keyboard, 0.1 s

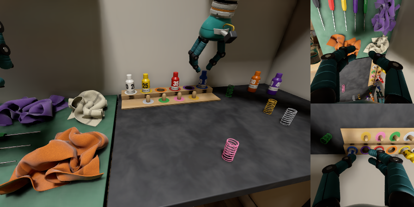R 162 109 465, -7 96 27, -97 0 -24, 28, tips 0 -23 146, 12 22 146, -12 22 146. L -239 51 201, -6 94 34, -17 -34 92, 30, tips 0 24 145, 12 -24 146, -12 -23 146. Base. Head -14 29. Camera 233, 0 48 88, 100 0 0

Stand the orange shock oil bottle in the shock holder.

R> d19 w4 x1 L> x1
